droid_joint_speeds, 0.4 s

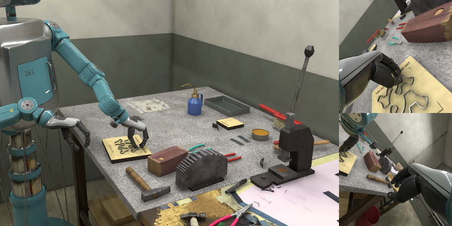R joints 6 48 -28 129 -3 -52 47, 462 -235 143, 47 0 -88, 87 18 46, 24, tips 15 27 124, 24 67 125, 7 66 125. L joints 56 -5 -70 51 6 -84 91, 570 43 34, 4 6 -100, -82 -57 -6, 10, tips 15 -33 124, 24 -58 125, 6 -58 126. Torso joints 410. Base. Camera 1104 -1279 717, -27 90 -35, 96 29 2

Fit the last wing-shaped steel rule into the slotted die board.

[0.00, 0.00, 0.00, 0.00, 0.00, 0.00, 0.00, 0.74, 0.000, 0.000, 0.000, 0.000, 0.000, 0.000, 0.000, 0.000, 0.000, 0.09, 0.24, -0.13, 0.50, 0.17, -0.22, 0.06, 0.72, 0.000, 0.016, 0.000, 0.000, -0.020, 0.000, 0.000, -0.019, -0.001, 0.000, 0.000, 0.000, 0.000]
